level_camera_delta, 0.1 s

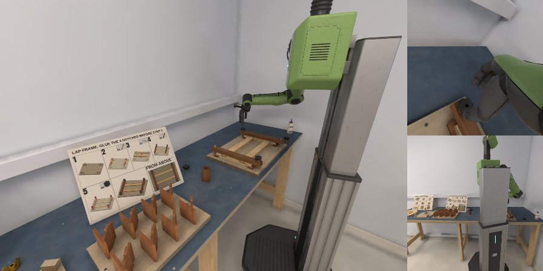R 279 432 1326, 1 100 4, 7 -4 100, 49, tips 15 15 124, 23 79 125, 6 79 125, -10 41 65. Base. Camera 567, -1 37 93, 100 3 0

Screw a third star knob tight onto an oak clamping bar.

R494493499501491500501t500500500i500500500m500500500r500500500 B500500500
